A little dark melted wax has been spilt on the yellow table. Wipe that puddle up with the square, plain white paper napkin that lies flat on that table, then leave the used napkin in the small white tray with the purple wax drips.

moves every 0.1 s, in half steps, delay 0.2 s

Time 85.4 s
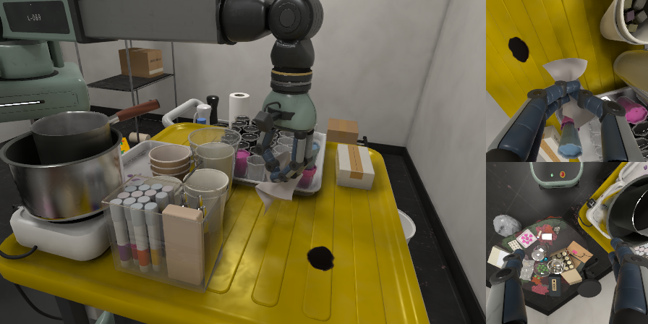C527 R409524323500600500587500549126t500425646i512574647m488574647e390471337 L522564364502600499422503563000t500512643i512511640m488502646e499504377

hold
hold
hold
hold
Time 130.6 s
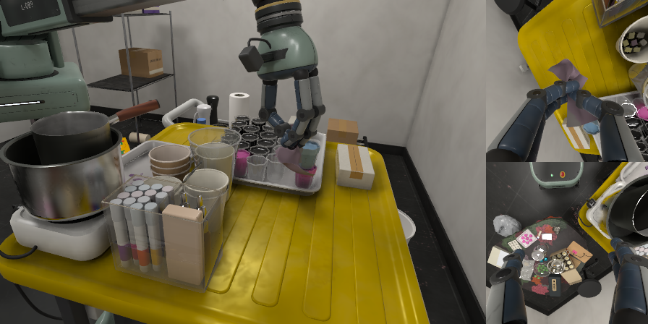C527 R409524323500600500587500549126t500425646i512574647m488574647e390471337 L523542352521596480430529565000t500509642i512510640m488501646e489488377

L470480533503494505500
L448468557505490507500
L433462574506488511500
L420462589509484513500
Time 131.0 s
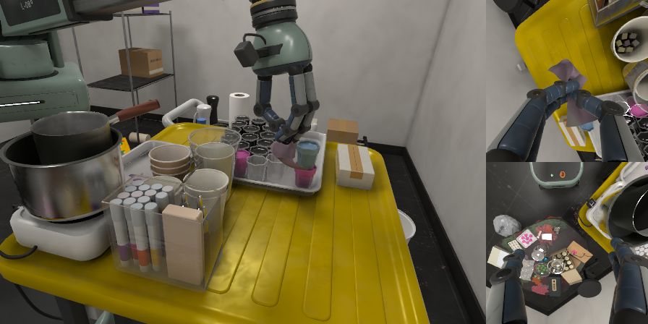C527 R409524323500600500587500549126t500425646i512574647m488574647e390471337 L520541356520596481428528564000t500509642i512510640m488501646e487487378

L413466597509482515500
L407474598509482515500i500508496
L403484597509482515500
L401494595511482514500
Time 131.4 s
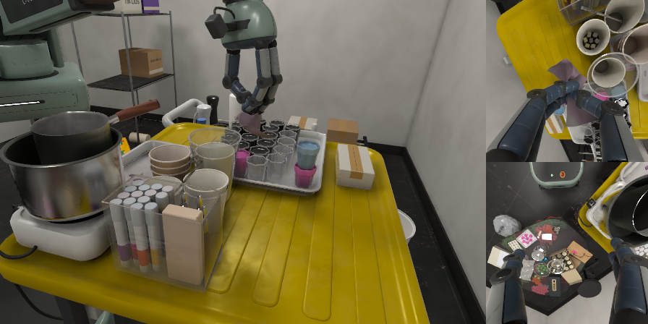C527 R409524323500600500587500549126t500425646i512574647m488574647e390471337 L507535371515598487421520558000t500509642i512510640m488501646e478481388

L398502594511482516500
L398514590509482516500
L398526583509482516500
L402546571509482516500
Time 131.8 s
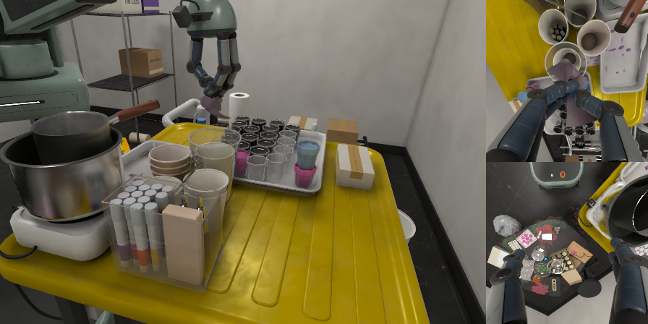C527 R409524323500600500587500549126t500425646i512574647m488574647e390471337 L490534387508599493414510550000t500509642i512510641m488501646e465480400

L405562556511482516500
L413578542511482514500
L420588530509484515500
L431594522509486513500
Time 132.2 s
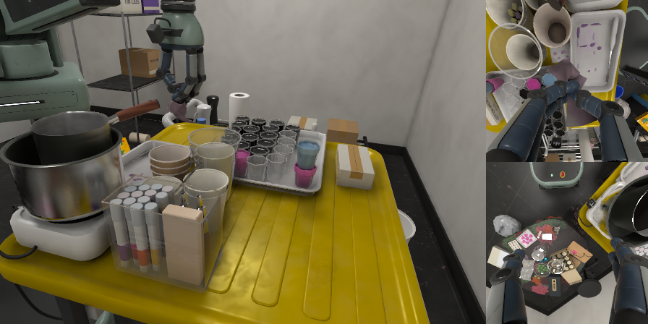C527 R409524323500600500587500549126t500425646i512574647m488574647e390471337 L472544400499600500408499540000t500509642i512510641m488501646e450489410

L440596516506488511500
L455592511506490509500
L469586506
L484578503
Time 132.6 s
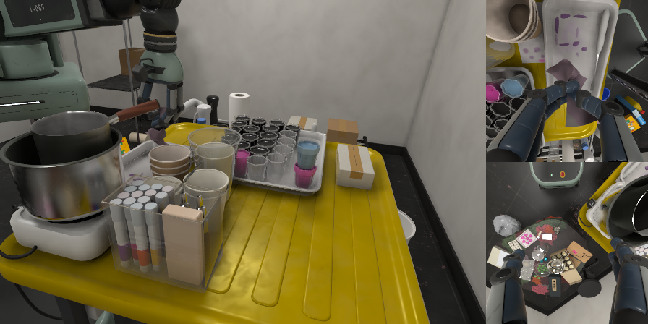C527 R409524323500600500587500549126t500425646i512574647m488574647e390471337 L462559403493600503406492533000t500509642i512510641m488501646e444499411

L492570502
L498558500500498500500
L498546498
L500530498
